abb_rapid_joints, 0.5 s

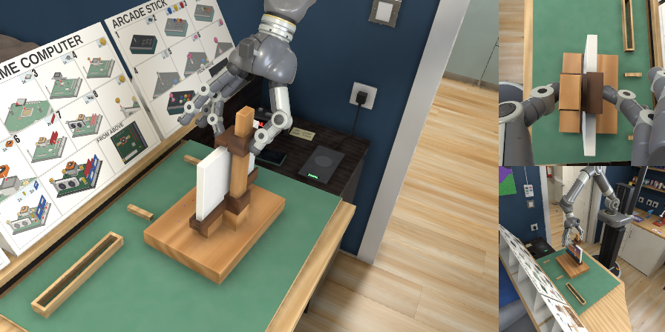R joints 15 35 29 94 -146 -58 -166, 644 201 252, 2 52 -86, 100 -4 0, 50, tips 0 -37 175, 30 95 177, 0 36 178, -30 94 176. Torso joints 831. Base. Camera 327 803 709, 34 -71 -61, -87 -49 8
MoveAbsJ [15.4,35.2,28.9,94.0,-145.5,-58.1,-165.8], vmax, fine, tool0;
g_MoveTo 49.5;
Set_thumb [0.0,-37.0,175.3];
Set_index [30.3,94.7,176.7];
Set_middle [0.0,35.8,177.6];
Set_ring [-30.3,94.4,176.3];
Set_torso [831.2];
Set_base [0.0,0.0,0.0];

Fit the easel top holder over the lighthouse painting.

MoveAbsJ [15.3,35.7,28.7,94.1,-145.7,-57.4,-166.4], vmax, fine, tool0;
g_MoveTo 36.4;
Set_thumb [0.0,-35.6,174.9];
Set_index [30.3,94.6,176.7];
Set_middle [0.0,32.9,177.1];
Set_ring [-30.3,94.9,176.5];
